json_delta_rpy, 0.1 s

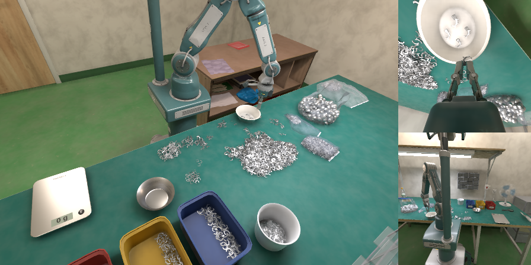R 311 -254 77, -7 -5 -100, 71 70 -9, 5. Camera -390 -857 680, 38 63 -68, 88 -47 5

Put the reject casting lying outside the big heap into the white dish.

{"arm": {"position": {"x": -12.6, "y": 1.3, "z": -0.1}, "rotation": {"roll": -0.1, "pitch": 0.1, "yaw": -2.8}, "grip": 0.03}}
